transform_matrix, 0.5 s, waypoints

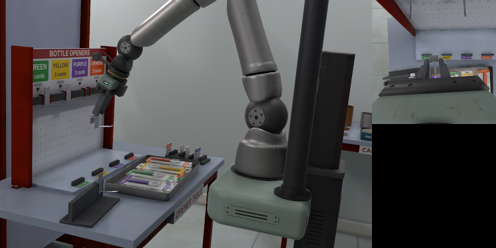R 564 -5 1025, 42 4 -91, 8 -100 0, 25. Base. Camera -153 1233 1279, 32 -93 -19, -94 -34 7
matrix: 0.904 0.082 0.419 0.564 0.073 -0.997 0.035 -0.005 0.421 -0.001 -0.907 1.025; gripper: 0.025
base: 0.000 0.000 0.000

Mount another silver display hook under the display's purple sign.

matrix: 0.909 0.020 0.417 0.651 0.021 -1.000 0.003 -0.151 0.417 0.006 -0.909 1.095; gripper: 0.000
